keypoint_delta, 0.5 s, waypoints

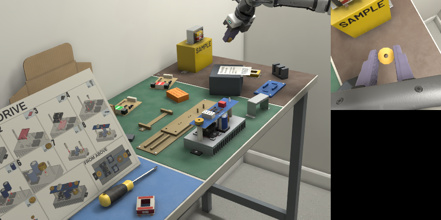R 208 552 1645, -35 82 46, 79 0 61, 25. Base. Camera 697, -3 46 89, 100 7 0

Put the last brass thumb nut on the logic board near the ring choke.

R477500311505500503497500497 B500500500
